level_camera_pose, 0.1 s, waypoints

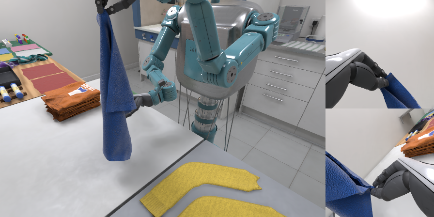R -152 398 577, -41 24 -88, -91 0 42, 5, tips 16 35 125, 21 54 126, 4 57 126. L -144 38 509, -76 64 -11, 64 77 9, 0, tips 16 -36 126, 22 -50 126, 3 -47 125. Base. Camera 1364, 0 54 84, 100 0 0
R462600394459524412409500542005t500500500i500500500m500500500 L464510377424564489564577509000t500500500i500500500m500500500 B500500500

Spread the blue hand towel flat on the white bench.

R462599394460524412409500541000t500504500i500495499m500496500 L464510377424565489564576509000t501484495i498510496m501503498
